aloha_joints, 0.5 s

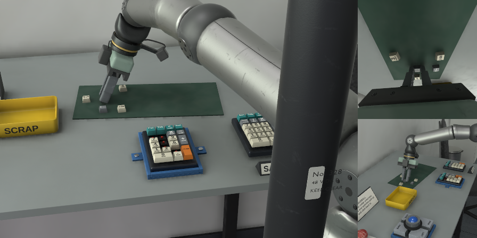R joints -21 80 -21 30 46 69 93, 750 284 19, 1 40 -92, -100 3 0, 17. Torso joints 515. Camera -424 318 647, 84 -15 -51, -18 -98 0
[-0.360, 1.391, -0.368, 0.519, 0.808, 1.209, 1.628, 0.16, 0.515]

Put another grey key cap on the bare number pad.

[-0.366, 1.344, -0.360, 0.575, 0.793, 1.219, 1.539, 0.13, 0.515]
